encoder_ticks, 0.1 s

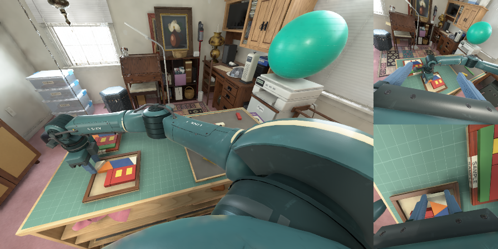R joints 79 -2 -86 47 -101 86 -12, 563 18 903, 0 0 -100, 87 -48 0, 42. L joints 50 40 -1 111 -83 86 -10, 466 192 1246, 42 -85 -33, -88 -46 8, 110. Torso joints 416. Base. Head -43 39. Camera 92 -58 1356, 57 -53 -63, -68 -73 0
2951,2022,1069,2584,902,3027,1916,42,2616,2503,2038,3311,1100,3024,1935,110,416,0,0,2048,1558,2491

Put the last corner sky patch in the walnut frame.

2944,2024,1066,2585,899,3020,1916,32,2616,2503,2038,3311,1100,3024,1934,110,416,0,0,2048,1558,2491
